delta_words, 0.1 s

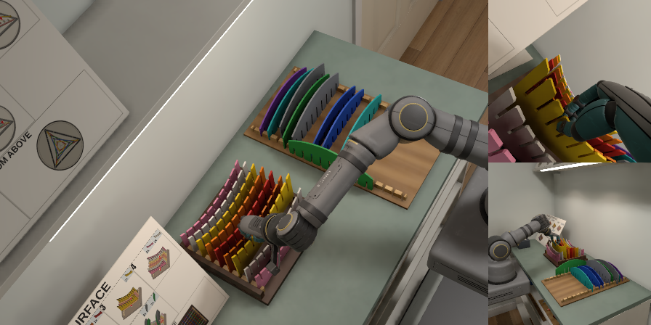R -162 1339 686, -6 98 17, -82 -15 55, 0, tips 13 33 104, 18 44 105, 3 45 105. Base. Camera 1453, -11 83 55, 99 14 0

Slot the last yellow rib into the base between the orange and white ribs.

R left 1 down 5t502511496i499492497m500496498 B500500500
